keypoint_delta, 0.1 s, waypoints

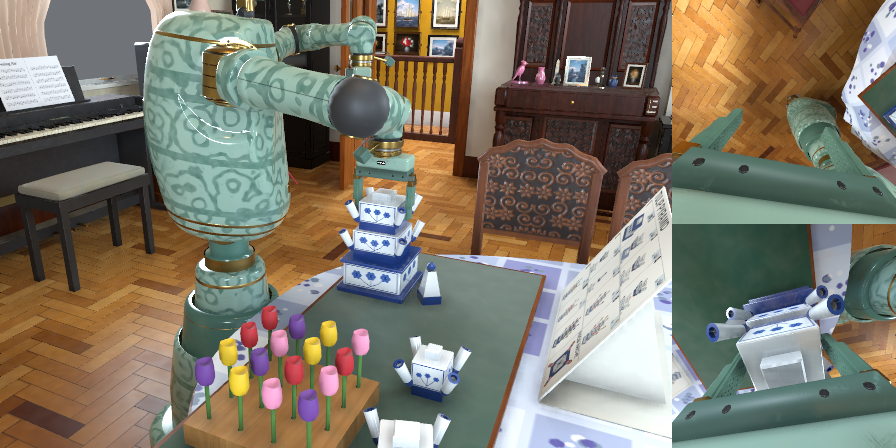R 102 381 1127, -1 100 0, -91 -1 42, 100. L 72 251 1657, 0 100 0, 4 0 -100, 110. Base. Camera 568, 0 34 94, 100 -1 0

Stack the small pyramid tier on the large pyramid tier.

R500490500499501499499501500 L500500499498499501501499501 B500500500
